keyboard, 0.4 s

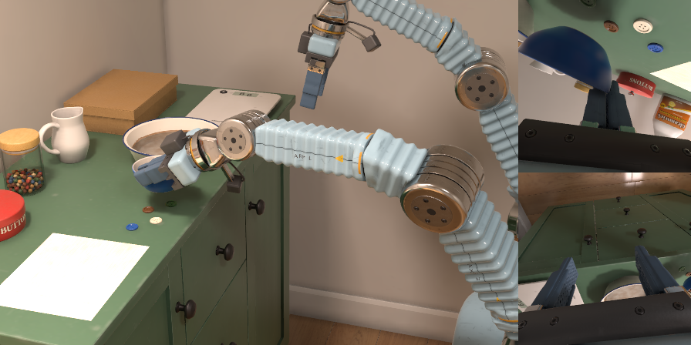R 95 572 1532, -21 98 -1, -23 -6 -97, 76. L -203 631 1311, -78 48 39, -30 25 -92, 6. Camera 717, -1 43 90, 100 1 0

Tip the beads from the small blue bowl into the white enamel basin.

R> a67 s41 q6 j15 x18 L> d19 s1 i1 e4 x6
